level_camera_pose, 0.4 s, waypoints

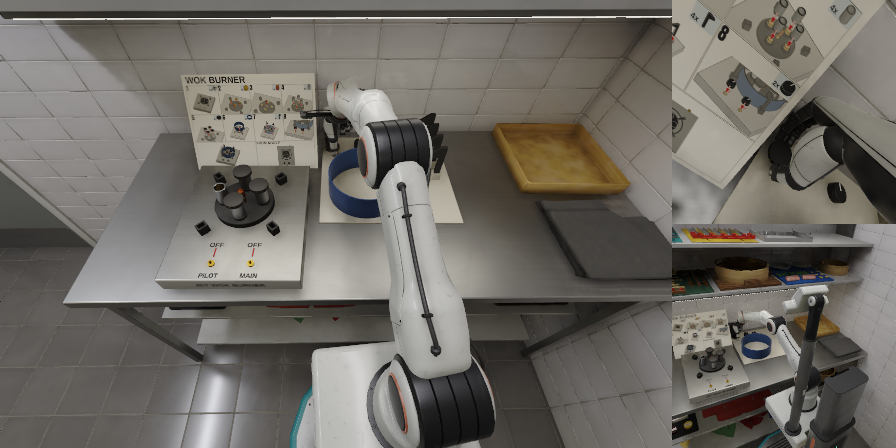R -12 679 882, 0 100 0, -10 0 100, 43, tips 21 32 177, 35 96 179, 9 97 178, -14 57 89, -30 56 80. Base. Camera 711, 0 80 61, 100 0 0
R497670471500600500490500600043t500500500i500500500m500500500r500500500l500500500 B500500500

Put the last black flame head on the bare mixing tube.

R497664471500600500490500600029t502517496i498489497m500495498r500501495l501501496
